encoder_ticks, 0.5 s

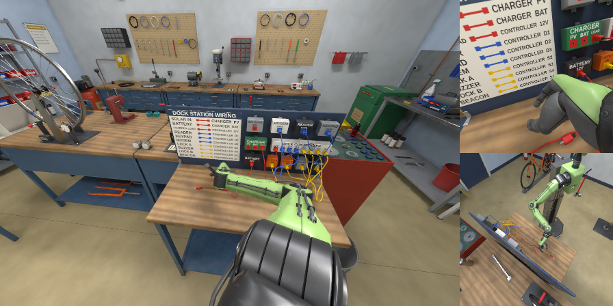R joints -10 58 97 -62 135, 486 -578 124, 70 -11 -70, -11 -99 5, 17, tips 15 25 124, 15 69 126, 6 44 74, -10 40 66. Torso joints 810. Base. Head -60 36. Camera 94 -76 702, 41 -70 -58, -86 -50 0
1937,2704,3154,1345,3589,17,15,25,124,15,69,126,6,44,74,-10,40,66,810,0,0,2048,1367,2452

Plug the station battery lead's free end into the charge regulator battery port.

1957,2598,3052,1674,3379,17,15,25,124,15,69,125,6,44,74,-10,40,66,810,0,0,2048,1368,2452
